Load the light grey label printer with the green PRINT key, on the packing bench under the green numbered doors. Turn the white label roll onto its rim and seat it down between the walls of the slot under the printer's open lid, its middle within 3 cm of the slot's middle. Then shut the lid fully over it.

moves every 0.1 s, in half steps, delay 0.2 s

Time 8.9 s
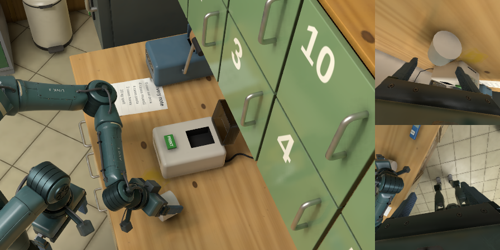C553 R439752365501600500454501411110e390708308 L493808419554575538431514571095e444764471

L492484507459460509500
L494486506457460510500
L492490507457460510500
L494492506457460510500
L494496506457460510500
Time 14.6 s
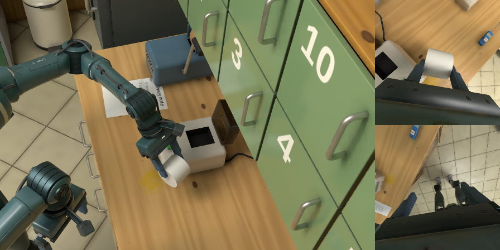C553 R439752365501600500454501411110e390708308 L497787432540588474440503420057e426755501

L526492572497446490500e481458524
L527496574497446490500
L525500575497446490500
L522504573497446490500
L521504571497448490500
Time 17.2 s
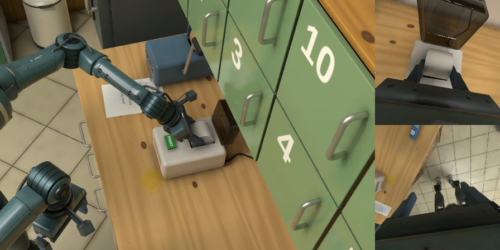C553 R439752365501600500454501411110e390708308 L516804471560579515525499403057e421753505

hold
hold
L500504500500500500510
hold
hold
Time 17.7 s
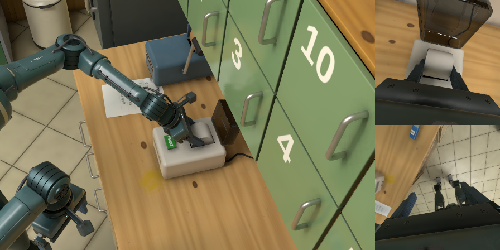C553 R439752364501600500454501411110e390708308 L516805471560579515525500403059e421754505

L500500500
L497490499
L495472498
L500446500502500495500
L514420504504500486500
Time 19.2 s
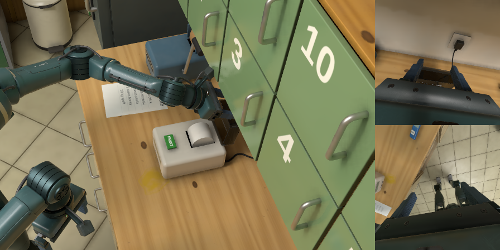C553 R439752365501600500454501411110e390708308 L545779479584549521525500403067e429760495

L505526502
L498518501
L495508498
L492506498
L484502495
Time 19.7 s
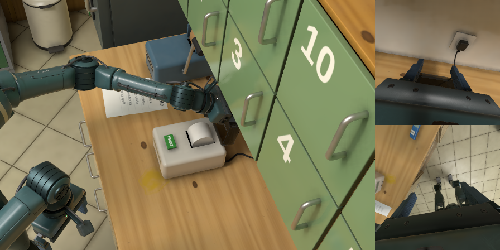C553 R439752364501600500454501411110e390708308 L549784479585548521525500403068e431763492

L470496491e483488523
L454494487e475480534
L441496485e470472542
L431504483498500508500
L425516480495500516500
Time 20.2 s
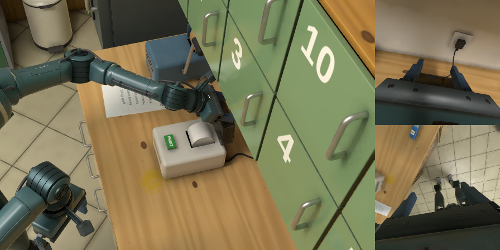C553 R439752364501600500454501411110e390708308 L540780477585548522525500403068e426758499

L420528480495500523500
L422540479494500526500
L429544482494500526500
L434544484494500526500
L447542486495500523500
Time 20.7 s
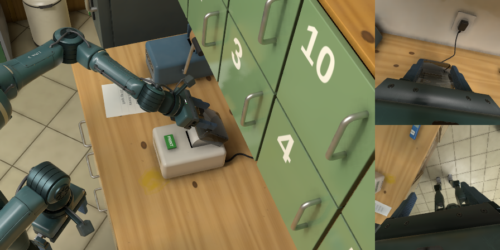C553 R439752365501600500454501411110e390708308 L520786472575563519525500403067e420748508

L463540491495500516500
L479536495497500511500
L489530497498500508500
L492528498
L492530498497500506500
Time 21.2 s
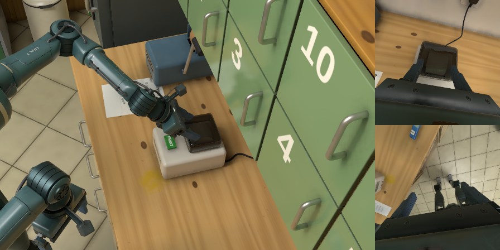C553 R439752364501600500454501411110e390708308 L512795470567572517525500403067e419745509

L494530497
hold
hold
hold
L492512498497498506540
L488492495497500506540
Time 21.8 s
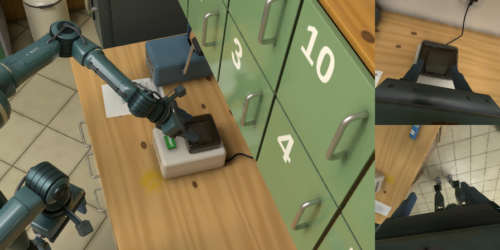C553 R439752364501600500454501411110e390708308 L512795470567572517525501403067e419745509

L477462496497500504537
L467428493498500501500
L446426484497500506500
L429442480495500512500e479382500
L422458479497498515500e472404499
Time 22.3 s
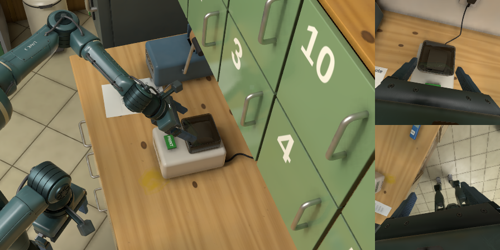C553 R439752365501600500454501411110e390708308 L507788469565574517524500403101e418734511

L423466481497498515500e471426498
L442476486497500511500e474448498
L463484491497500506500
L482494496498500505500
hold
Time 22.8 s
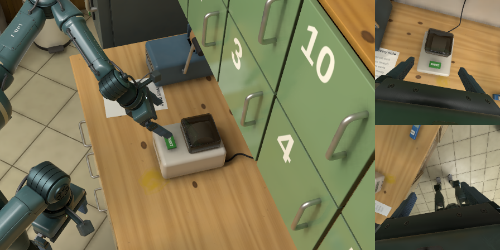C553 R439752364501600500454501411110e390708308 L489776464557581515525500403110e411710511

hold
hold
hold
hold
hold
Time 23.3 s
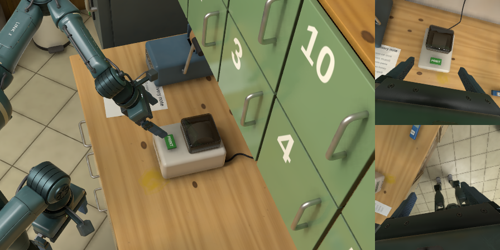C553 R439752365501600500454501411110e390708308 L486775463555582514525500403110e410709511

hold
hold
hold
hold
hold
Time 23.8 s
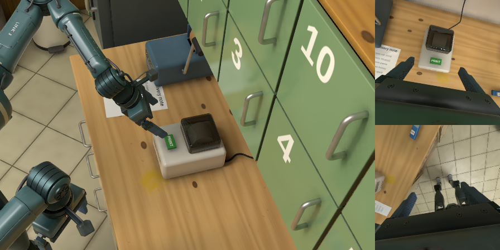C553 R439752365501600500454501411110e390708308 L487775463555582514525500403110e410709511

done
